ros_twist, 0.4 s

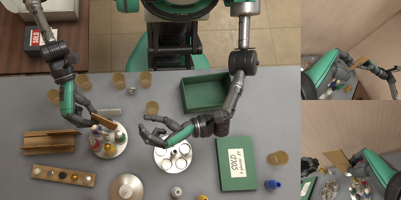R 568 -304 362, 37 67 -65, 89 -45 6, 0, tips 15 41 124, 23 54 125, 6 54 125, -10 43 56, -22 42 50. L 590 -157 381, -50 -87 0, -87 50 -1, 15, tips 15 -32 125, 24 -62 125, 6 -62 125, -10 -40 66, -21 -39 60. Base. Camera 758 -156 1182, -28 2 -96, 4 100 1

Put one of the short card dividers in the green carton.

right_twist: {linear: {x: -0.068, y: 0.119, z: 0.038}, angular: {x: 0.43, y: -0.10, z: -0.12}}
right_gripper: {position: 0.000}
right_thumb: {thumb_x: 0.000, thumb_y: 0.000, thumb_z: 0.000}
right_index: {index_x: 0.000, index_y: 0.000, index_z: 0.000}
right_middle: {middle_x: 0.000, middle_y: 0.000, middle_z: 0.000}
right_ring: {ring_x: 0.000, ring_y: 0.000, ring_z: 0.000}
right_little: {little_x: 0.000, little_y: 0.000, little_z: 0.000}
left_twist: {linear: {x: 0.000, y: 0.000, z: 0.000}, angular: {x: 0.00, y: 0.00, z: 0.00}}
left_gripper: {position: 0.014}
left_thumb: {thumb_x: 0.000, thumb_y: 0.000, thumb_z: 0.000}
left_index: {index_x: 0.000, index_y: 0.000, index_z: 0.000}
left_middle: {middle_x: 0.000, middle_y: 0.000, middle_z: 0.000}
left_ring: {ring_x: 0.000, ring_y: 0.000, ring_z: 0.000}
left_little: {little_x: 0.000, little_y: 0.000, little_z: 0.000}
cmd_vel: {linear: {x: 0.000, y: 0.000}, angular: {z: 0.000}}
